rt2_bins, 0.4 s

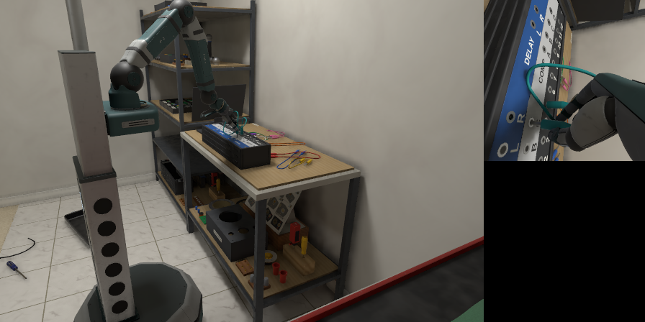R 582 111 940, 47 -34 -82, 65 76 5, 4, tips 15 33 125, 16 59 127, 6 44 75. Base. Camera -190 -1230 1339, 48 80 -35, 86 -51 0

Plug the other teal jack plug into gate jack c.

0 129 128 126 128 128 128 254 132 158 112 135 98 109 128 128 125 128 128 128
